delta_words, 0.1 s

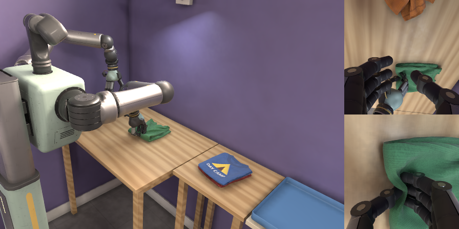R -143 769 1334, 17 95 25, 51 -30 80, 1, tips 0 -7 142, 23 7 144, 0 12 146, -23 7 144. L -293 579 1452, 13 99 -11, 64 0 77, 29, tips 0 24 145, 23 -23 147, 0 -23 147, -23 -23 147. Base. Camera 788, 3 43 90, 100 -6 0

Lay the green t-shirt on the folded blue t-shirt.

R right 1 down 3 tipaway 0 close 1t500506497i500498500m500493497r500498499 L right 0 close 1t500500500i500500500m500500500r500500500 B500500500
